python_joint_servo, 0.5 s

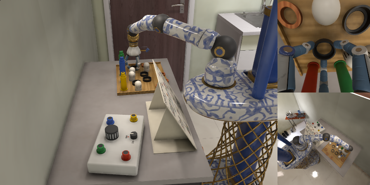R joints 39 75 -35 48 38 66 -124, 448 -496 838, 0 1 -100, 54 84 1, 49, tips 0 -32 146, 29 17 146, -28 16 146. Torso joints 577. Base. Camera 494 1039 1552, -4 -86 -51, -100 6 -3
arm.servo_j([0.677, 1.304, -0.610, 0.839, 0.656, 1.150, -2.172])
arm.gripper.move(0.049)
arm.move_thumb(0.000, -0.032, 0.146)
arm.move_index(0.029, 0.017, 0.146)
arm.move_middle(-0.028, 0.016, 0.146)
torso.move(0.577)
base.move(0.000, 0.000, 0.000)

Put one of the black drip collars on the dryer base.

arm.servo_j([0.602, 1.114, -0.690, 0.923, 0.646, 1.280, -2.118])
arm.gripper.move(0.035)
arm.move_thumb(0.000, -0.021, 0.143)
arm.move_index(0.015, 0.009, 0.141)
arm.move_middle(-0.014, 0.008, 0.142)
